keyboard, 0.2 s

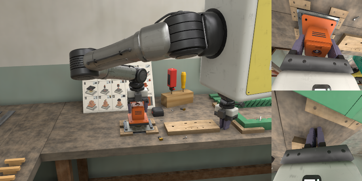R 422 552 1051, 0 100 0, 61 0 -80, 9. L -2 462 1071, 0 100 0, 100 0 10, 68. Base. Camera 564, -1 32 95, 100 2 0

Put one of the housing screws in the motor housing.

R> x9 L> z6
